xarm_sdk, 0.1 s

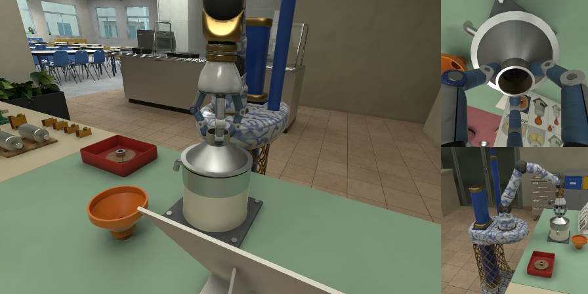R 470 161 215, 1 0 -100, 0 100 0, 46, tips 0 -30 146, 27 16 145, -27 17 146. Base. Camera 893 372 400, -82 -39 -42, -45 89 4
arm.set_servo_cartesian([470.4, 160.7, 214.6, 180.0, 0.6, 179.9])
arm.set_gripper_position(274)
arm.move_thumb(0.0, -29.8, 145.5)
arm.move_index(27.0, 15.9, 145.4)
arm.move_middle(-26.7, 16.6, 145.5)
base.move(0.0, 0.0, 0.0)

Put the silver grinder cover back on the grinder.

arm.set_servo_cartesian([470.5, 160.8, 210.4, 180.0, 0.7, 180.0])
arm.set_gripper_position(184)
arm.move_thumb(0.0, -5.9, 134.4)
arm.move_index(-4.0, -0.1, 128.4)
arm.move_middle(4.3, -3.4, 127.5)
base.move(0.1, -0.2, 0.0)
